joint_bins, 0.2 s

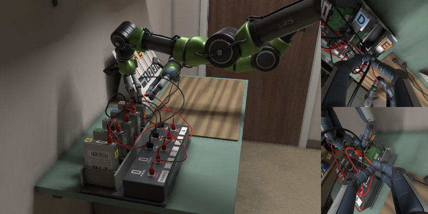R joints 1 25 68 81 -91 48, 681 -23 167, 45 69 -58, 54 -72 -44, 0, tips 0 -4 146, 12 4 147, -12 3 147. L joints -13 53 43 21 -77 142, 732 43 181, -21 10 -97, 60 -77 -21, 13, tips 0 2 142, 12 -14 143, -12 -42 147. Torso joints 719. Base. Camera 318 1142 690, 24 -87 -43, -96 -26 -2

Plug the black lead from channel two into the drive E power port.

128 128 128 128 128 128 0 128 128 128 128 128 128 128 128 128 128 128 128 128 128 128 0 128 128 128 128 128 128 128 128 128 128 128 128 128
